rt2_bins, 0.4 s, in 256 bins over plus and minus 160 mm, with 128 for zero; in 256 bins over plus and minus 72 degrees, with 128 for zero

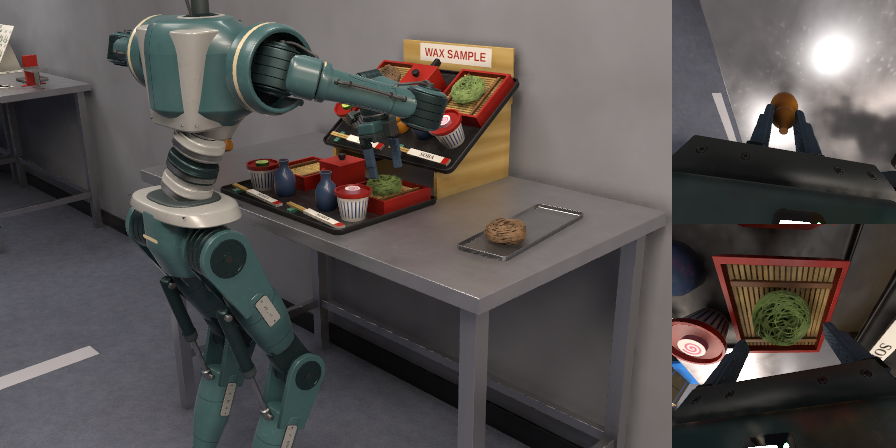R 417 -159 94, 5 -19 -98, 97 25 0, 104. L 397 514 83, -1 1 -100, -28 -96 -1, 28. Base. Camera -889 -1487 606, 61 72 -33, 75 -66 -3

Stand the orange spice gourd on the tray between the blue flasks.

0 127 75 134 135 130 118 14 128 45 146 128 128 121 202 128 128 128
